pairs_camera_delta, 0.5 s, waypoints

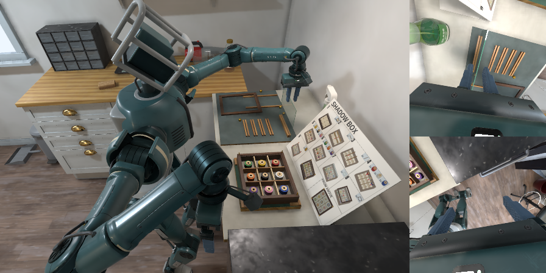R 20 199 563, 5 74 67, -17 67 -72, 110. L 401 -175 1118, 7 74 67, -100 7 3, 22. Base. Camera 834, -5 -74 -67

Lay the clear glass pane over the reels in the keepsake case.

R: position x=+0 y=+0 z=+0 | L: position x=+1 y=+5 z=+18 | base forward=+0 left=+0 turn_left=+0.0
